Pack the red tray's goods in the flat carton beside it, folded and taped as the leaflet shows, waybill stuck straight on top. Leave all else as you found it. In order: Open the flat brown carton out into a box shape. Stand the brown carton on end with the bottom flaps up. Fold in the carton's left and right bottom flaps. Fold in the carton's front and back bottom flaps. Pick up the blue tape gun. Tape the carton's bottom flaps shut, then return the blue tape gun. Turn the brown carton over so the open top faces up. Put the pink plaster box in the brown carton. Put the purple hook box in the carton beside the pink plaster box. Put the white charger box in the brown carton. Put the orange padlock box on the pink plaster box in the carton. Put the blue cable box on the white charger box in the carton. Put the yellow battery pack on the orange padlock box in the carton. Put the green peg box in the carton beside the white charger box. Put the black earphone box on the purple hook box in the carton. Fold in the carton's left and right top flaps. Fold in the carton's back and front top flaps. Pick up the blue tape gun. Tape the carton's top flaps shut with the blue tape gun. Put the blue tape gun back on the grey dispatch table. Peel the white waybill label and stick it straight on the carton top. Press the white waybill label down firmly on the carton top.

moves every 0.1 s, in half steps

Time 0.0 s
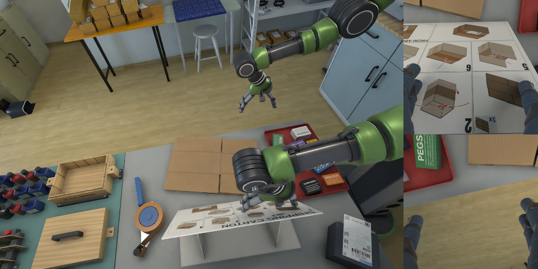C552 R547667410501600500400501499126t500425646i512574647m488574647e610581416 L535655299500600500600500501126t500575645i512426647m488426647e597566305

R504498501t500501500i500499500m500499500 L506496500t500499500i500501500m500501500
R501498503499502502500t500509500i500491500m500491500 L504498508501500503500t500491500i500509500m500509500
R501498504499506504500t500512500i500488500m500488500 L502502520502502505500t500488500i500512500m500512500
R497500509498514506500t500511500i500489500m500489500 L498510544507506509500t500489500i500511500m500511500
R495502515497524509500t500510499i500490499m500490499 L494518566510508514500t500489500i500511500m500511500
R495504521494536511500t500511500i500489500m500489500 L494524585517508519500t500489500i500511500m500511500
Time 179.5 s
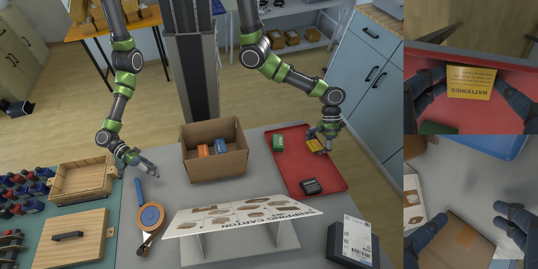C552 R429693351561577481452555569060t500460646i512538647m488538646e411615443 L608701378486599497522500402060t500539645i512462646m488462646e541614434

Lt500492499i500506500m500506500
Lt500483496i500513498m500513498
L499496502t500476493i500519496m500519496
L499486502t500479495i500516497m500516497
L497472501500502500500t500481496i500517497m500517497
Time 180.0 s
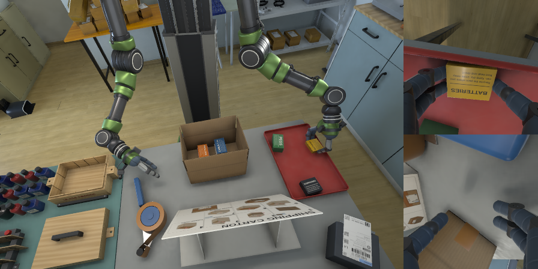C552 R429693351561577481452555569060t500460646i512538647m488538646e411615443 L609701378486599497522500402054t500535644i512464647m488464647e541614434

L495446502500508500500t500485498i500514498m500514498
L489420502500516500500t500487498i500512498m500512498
L478396501500530500500t500488498
L464382500500542500500t500488498i500511498m500511498
L445382500500552500500t500489498i500510498m500510498
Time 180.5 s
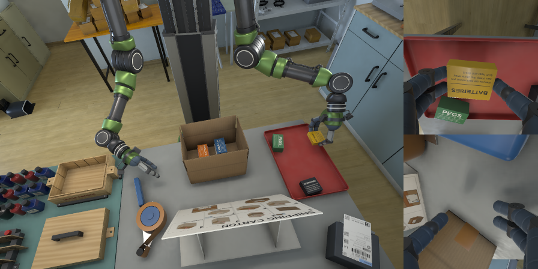C552 R429693351561577481452555569060t500460646i512538647m488538646e411615443 L605683378487599499504500400055t500536645i512464647m488464647e537615436

L429386498500558500500
L410396498502560501500i500510499m500510499
L397404498501560503500
L384416500501558503500
L378426498499556502500
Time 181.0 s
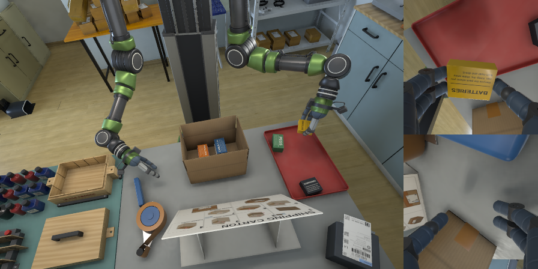C552 R429693351561577481452555569060t500460646i512538647m488538646e411615443 L585663377488599505463501407055t500536645i512464647m488464647e529615439

L372436498499554502500
L369442499501552503500
L367450500501550503500
L365454500501548503500
L361462498499546502500
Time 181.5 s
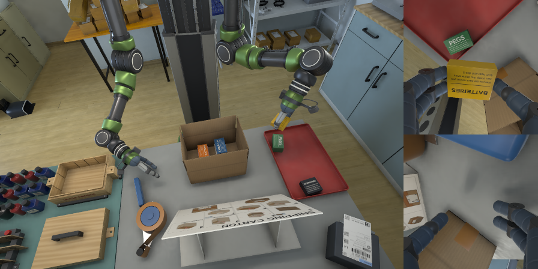C552 R429693351561577481452555569060t500460646i512538647m488538646e411615443 L558652376491599510433501426055t500536645i512464647m488464647e521615447

L361466498499544502500
L359470498499542504500
L359474498501540504500
L356480499501538503500
L357484497499538502500
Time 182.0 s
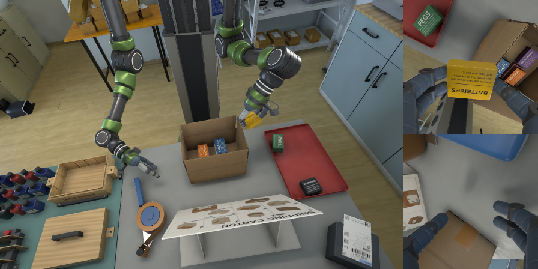C552 R429693351561577481452555569060t500460646i512538647m488538646e411615443 L530646376494599512414502448055t500536645i512464647m488464647e519615455

L356490499499538502500
L356494499499536504500
L356500499501534504500
L359504498501534504500
L363512497499532502500
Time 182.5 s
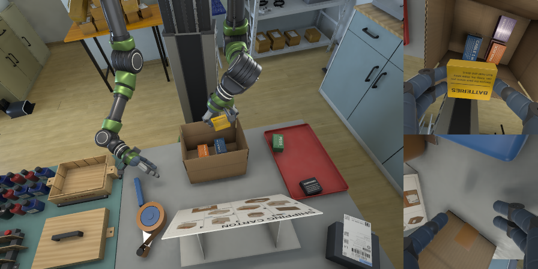C552 R429693351561577481452555569060t500460646i512538647m488538646e411615443 L501646375497599514404501472055t500536645i512464647m488464647e525615456

L372516498499530502500
L394516499499524502500
L422512500499518504500
L453508501
hold
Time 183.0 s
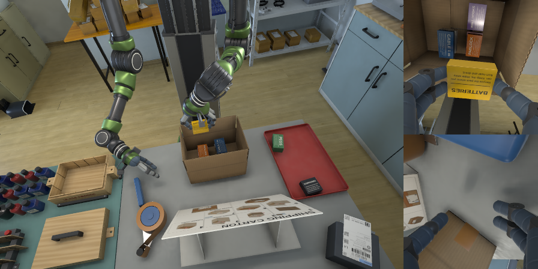C552 R429693351561577481452555569060t500460646i512538647m488538646e411615443 L483648374499599513401501485055t500536645i512464647m488464647e527615449

hold
hold
hold
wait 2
L501514503
L501532503
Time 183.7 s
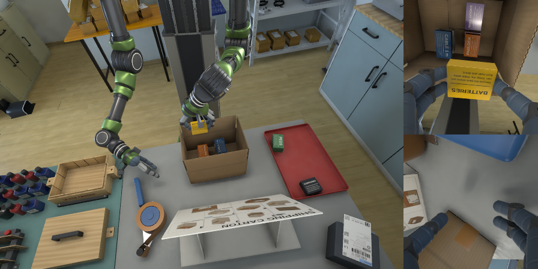C552 R429693351561577481453555569060t500460646i512538647m488538646e411615443 L483650374498599513401500486055t500536645i512464647m488464647e527615449

L499562504
L499590504
L499612504t500490499i500510498m500510498
L499622504500500500500
L501624503
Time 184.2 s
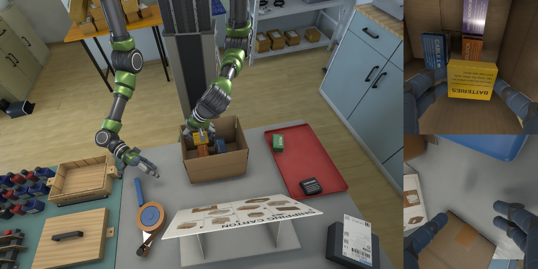C552 R429693351561577481452555569060t500460646i512538647m488538646e411615443 L482670375498599514401500486055t500537645i512465646m488464646e527615452

L501618503
L501600503
L501580503t500488498
L501554503
L501532503t500491499i500507499m500507499
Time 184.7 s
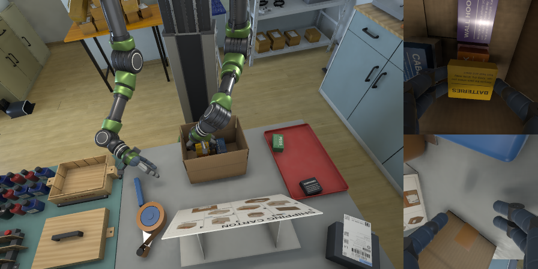C552 R429693351561577481452555569060t500460646i512538647m488538646e411615443 L482688375498599514401500486055t500537645i512465646m488465646e527615450

L499516502t500497500i500502500m500502500
Lt500501500i500499500m500499500
Lt500502500i500498500m500498500
Lt500503500i500497500m500497500
Lt500504500i500496500m500496500
Lt500505500i500495500m500495500
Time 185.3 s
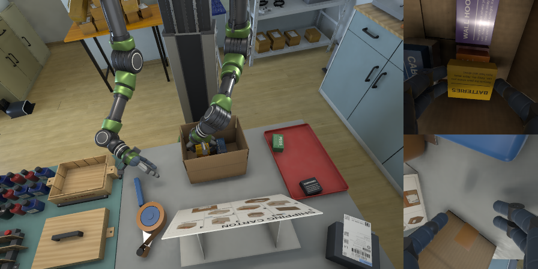C552 R429693351561577481453555569060t500460646i512538647m488538646e411615443 L482690375498599514401500486062t500540645i512461647m488461647e527615450

hold
Li500497500
hold
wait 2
L501488503
L501472503
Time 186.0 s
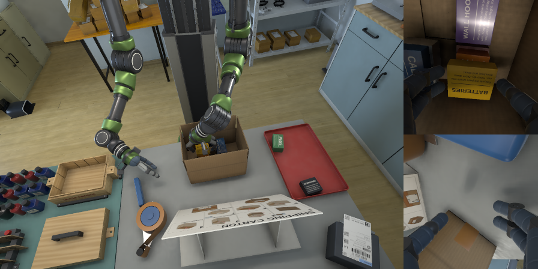C552 R429693351561577481453555569060t500460646i512538647m488538646e411615443 L482689375498599514401500486069t500544645i512457647m488458646e527615450

L501444503
L501416503
L500390500
L500374500
L500368500
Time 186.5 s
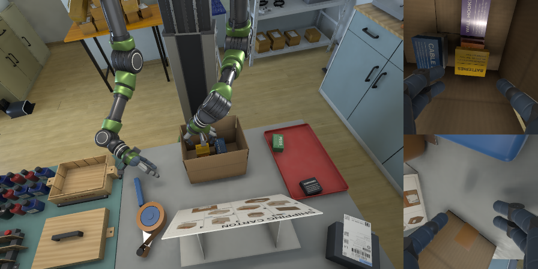C552 R429693351561577481453555569060t500460646i512538647m488538646e411615443 L482672375498599513401500486069t500544645i512457647m488458646e528615452

L501372503
L501394503
L501422503
L501454503
hold
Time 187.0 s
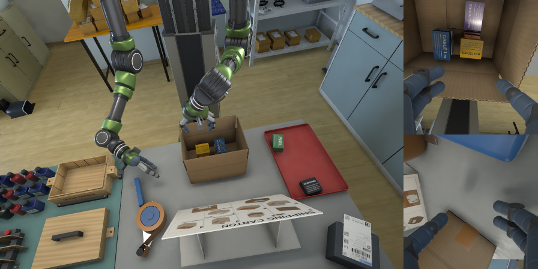C552 R429693351561577481453555569060t500460646i512538647m488538646e411615443 L482652375498599513401500486069t500544645i512457647m488458646e527615450

hold
hold
hold
L512496496494502498500t500496500i500504500m500504500
R501498503 L530492487484504497500t500495500
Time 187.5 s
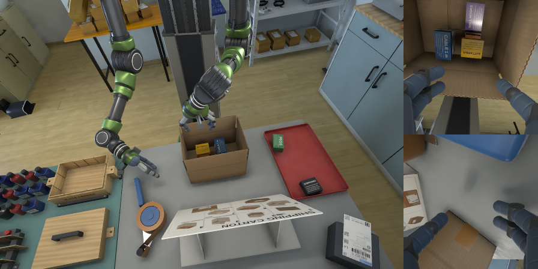C552 R429693351561577481453555569060t500460646i512538647m488538646e411615443 L483651374499599512401500486067t500542645i512459647m488459646e527615450

R501496503 L557486475471506492500t500484498i500512499m500512499
L579482466458508487500t500497500i500502500m500502500
R501494503 L600478456449512482500t500486498i500512499m500512499
L611480450445516477500t500505501i500497501m500497501
R499494502 L618482446445520470500
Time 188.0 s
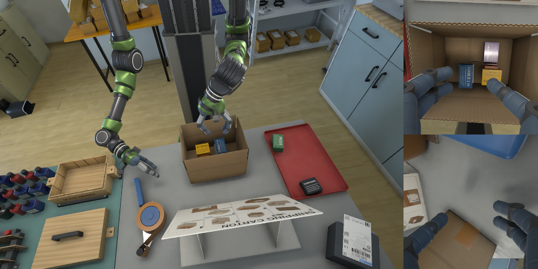C552 R429692351561577481453555569060t500460646i512538647m488538646e411615444 L501648365508598481400507493048t500532645i512467646m488467646e527614458

R500494500 L619486444447524463500
R500494500 L619490444451528458500m500497500
R500494500 L619494444454534450500
R501494503 L621498445458540445500t500501500
R501492503 L621502445462546438500
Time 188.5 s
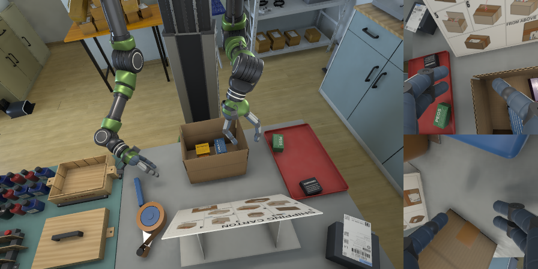C552 R429691351561577481453555569060t500460646i512538647m488538646e411615444 L526646352528579446408538508059t500538646i512462647m488463647e524613465

R501492503 L621506445467554431500
R499492502 L618510446471560424500
R499492502 L613514448479566421500
R499492502 L606520450486572419500
R500490500 L598524456493576417500
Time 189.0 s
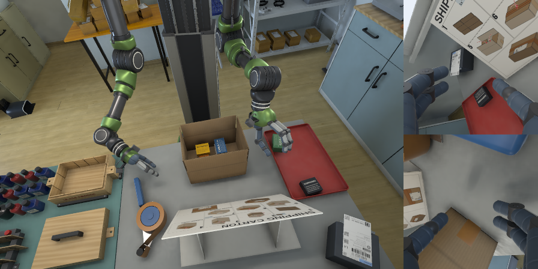C552 R429690351561577481453555569060t500460646i512538647m488538646e411615445 L550648340531551420449580531059t500538646i512462647m488462647e519613463

R500490500 L590526459500578415500
L579530466506580415500
R501492503 L570532469512580417500
R501492503 L560536474519580420500
R501492503 L550538477526582420500
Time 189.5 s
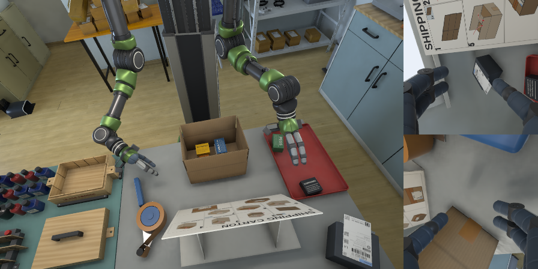C552 R429688351561577481452555569060t500460646i512538647m488538646e412615446 L565654332508544411524586545059t500538646i512462647m488462647e519615454

R499492502 L543540481529582423500
R499492502 L535542485534582425500
R499492502 L530544487538582428500
L525548490541584432500
R499494502 L518552491544584435500
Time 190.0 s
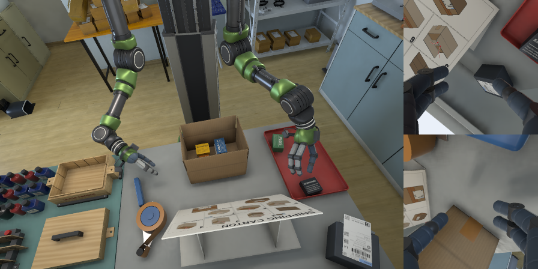C552 R429687351561577481452555569060t500460646i512538647m488538646e412615447 L571664329486567427584548527059t500538646i512462647m488462647e524616443

R499494502 L513554492547584438500
R499492502 L509558493550584441500
R499492502 L506562494553584444500
L504564495554582449500
R499494502 L502564494552576454500
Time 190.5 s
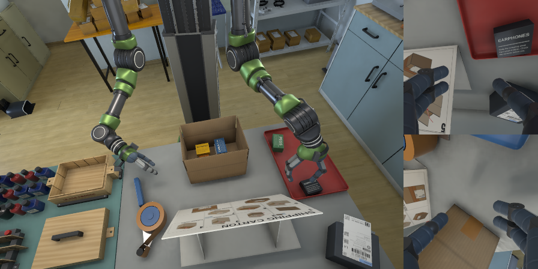C552 R429686351561577481452555569060t500460646i512538647m488538646e412615447 L572677328486593467598508480059t500538646i512462647m488462647e529615431

L501552496544562465500
L499538497533544473500
L497522501520526486500
L499510502509512493500
L499502502
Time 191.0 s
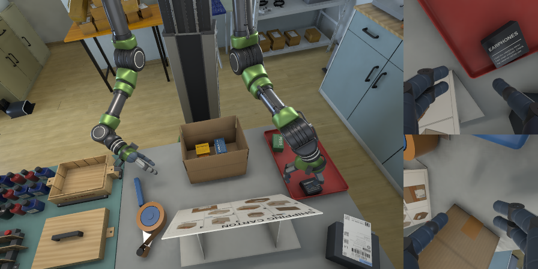C552 R429685351561577481452555569060t500460646i512538647m488538646e412615448 L573684328494599488590500456059t500538646i512462647m488462647e531613423

R501498503
hold
hold
hold
B499499501
B495493507
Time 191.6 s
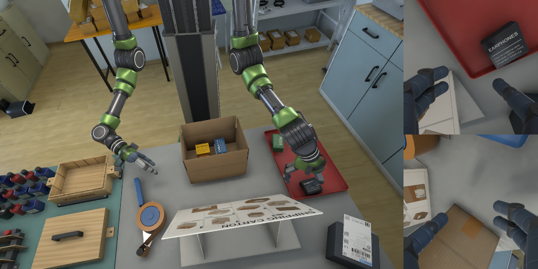C552 R429685351561577481452555569060t500460646i512538647m488538646e412615448 L573685328494599488590500457059t500538646i512462647m488462647e531613423

B488483518
B480470531
B473460540
R491496507 B469454546
L494492504 B468452549
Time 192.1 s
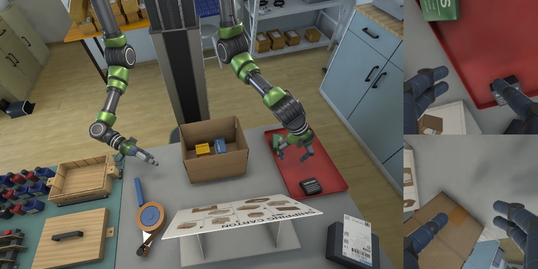C552 R427685362564577490443555561060t500460646i512538647m488538646e399615454 L572684359496599487595500469059t500538646i512462647m488462647e520614444

B470453548
B474459542
B479469532
B487480520
B495492508
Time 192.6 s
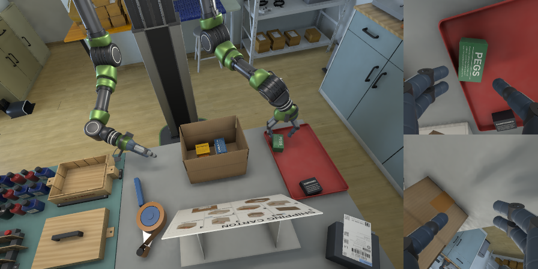C552 R423685369565576497437555554060t500460646i512538647m488538646e384615458 L568684384498599486598499481059t500538646i512462647m488462647e505613464

hold
hold
hold
hold
hold
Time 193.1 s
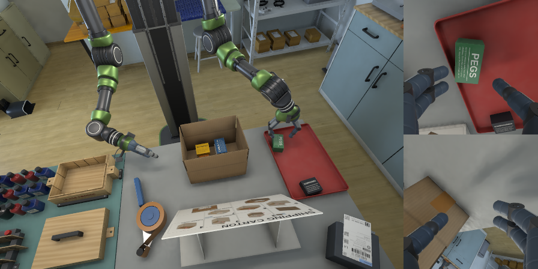C552 R425685369564577498436555554060t500460646i512538647m488538646e384615458 L570685384497599487598500481059t500538646i512462647m488462647e505613465

hold
hold
hold
hold
hold
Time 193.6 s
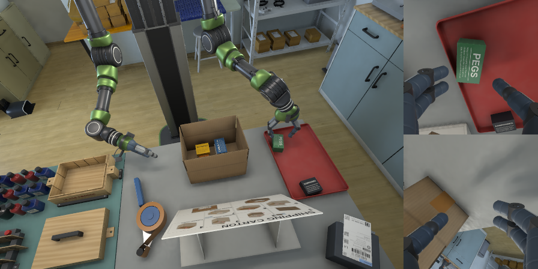C552 R425685369564577498436555554060t500460646i512538647m488538646e383615458 L569684384498599487598500481059t500538646i512462647m488462647e505613465

hold
hold
L499506502
L499518502
L501536503
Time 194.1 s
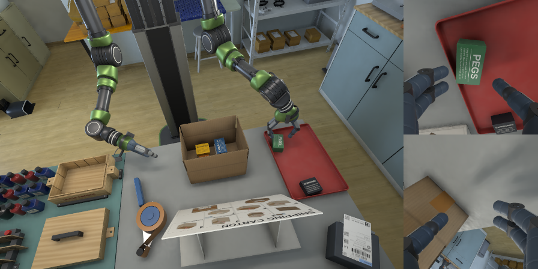C552 R424685369564577498436555554060t500460646i512538647m488538646e383615458 L569686384498599487598500481059t500538646i512462647m488462647e505613465

L501550503
L501556503
L499552502
L499540502
L499526502
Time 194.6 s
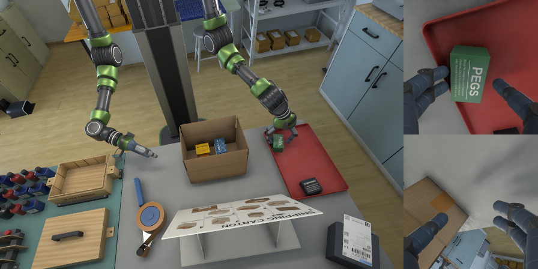C552 R425685369564577498436555554060t500460646i512538647m488538646e383615458 L570696384497599487598500481059t500538646i512462647m488462647e507612462

L499514502
hold
hold
Lt500496500i500505500m500504500
Lt500495500m500505500
Lt500495500i500505500m500505500
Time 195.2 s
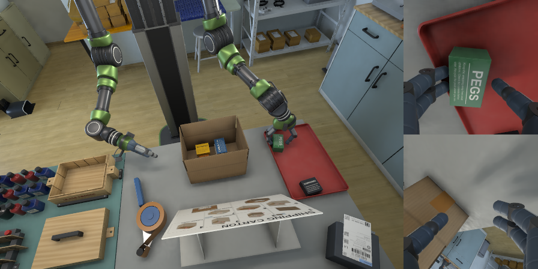C552 R425685369564577498436555554060t500460646i512538647m488538646e383615458 L570698384498599487598500481054t500536646i512465647m488465647e508612461

Lt500495500i500506500m500505500
Lt500495500i500506500m500505500
Lt500495500m500505500
Lt500492498i500507498m500507498
Lt500484495i500512496m500512497
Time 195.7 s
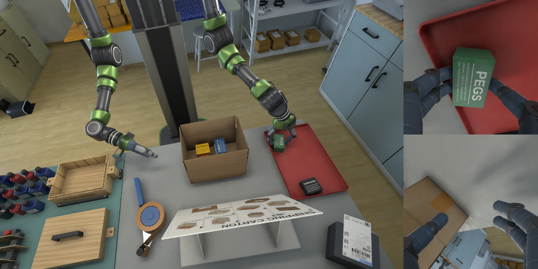C552 R425685369564577498436555554060t500460646i512538647m488538646e383615458 L570698384498599487598500481042t500530645i512471647m488471647e508612461

L499496502t500481494i500515496m500514496
L499486502t500484495i500513497m500512497
L497472501t500485496m500513497
L497448501t500486496
L494422500500498500500m500512497
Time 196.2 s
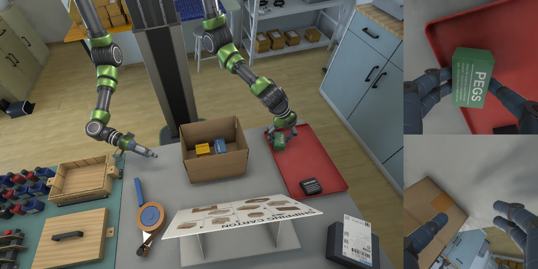C552 R425685369564577498436555554060t500460646i512538647m488538646e383615458 L570693384498599487598500481040t500528645i512471646m488471646e507613463

L488398498500494500500t500487497
L481382493500492500500i500512497
L468376489499488502500
L455374482499488502500m500511498
L440380477499486502500t500487497
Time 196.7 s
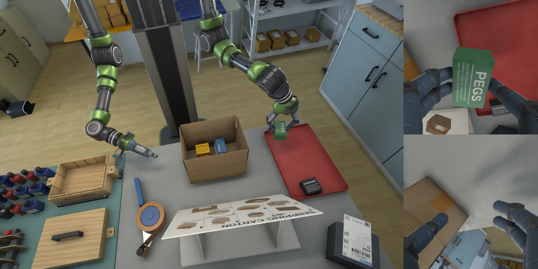C552 R425685369564577498436555554060t500460646i512538647m488538646e383615458 L564669381499599486599500488040t500529645i512471646m488471646e503614466

L427388473500484500500
L414398468500484500500
L404408465500484500500
L396420459502484501500
L390430457501486503500t500488497i500511498m500510498
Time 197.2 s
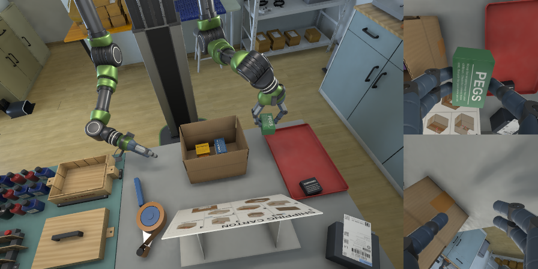C552 R424685369564577498436555554060t500460646i512538647m488538646e383615458 L546649374501599486600499499040t500529645i512471646m488471647e500613463

L383442453501486503500
L379454452499486502500
L375468450500486500500
L375482450500486500500i500510498
L379496452500488500500
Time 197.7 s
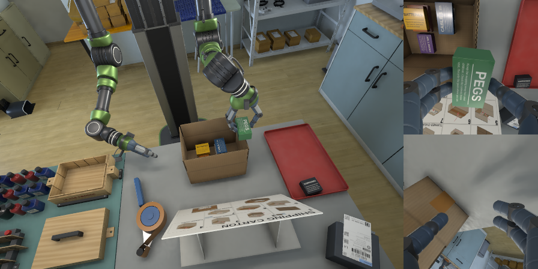C552 R424685369564577498436555554060t500460646i512538647m488538646e383615458 L521642364502599486600499509041t500529645i512471647m488471647e496611454

L388508457499490502500
L412512467499492502500t500489498
L436514478
L464508488
L482504496
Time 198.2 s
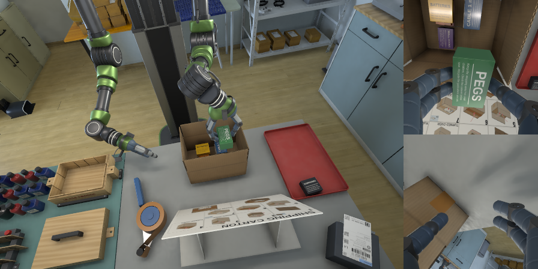C552 R424685369564577498436555554060t500460646i512538647m488538646e383615458 L506645358502599486599500514041t500529645i512471647m488471647e492609448

Lt500490498i500509498m500509498
Lm500508498
hold
Lt500491498i500508498
L501506503
L501520503
L501546503
